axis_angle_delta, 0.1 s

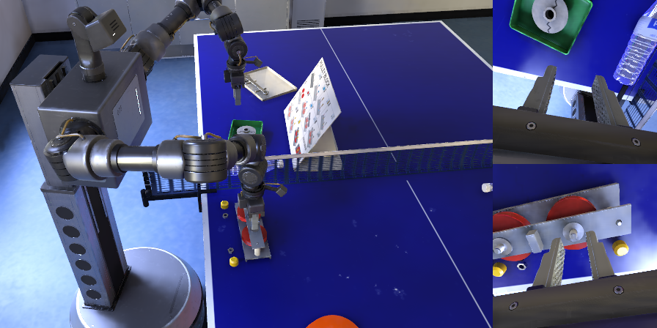R 526 -122 98, 0 0 -100, 30 -95 0, 28. L 400 380 232, 0 0 -100, 26 -96 0, 44. Camera 657 -1144 1160, -11 77 -63, 99 14 -1

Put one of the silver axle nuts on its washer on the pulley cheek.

right position: -2.7 -1.8 0.8; rotation: 0.01 0.03 1.00 10.4; gripper: 2.6
left position: 0.0 0.0 0.0; rotation: -0.13 -0.88 0.45 0.1
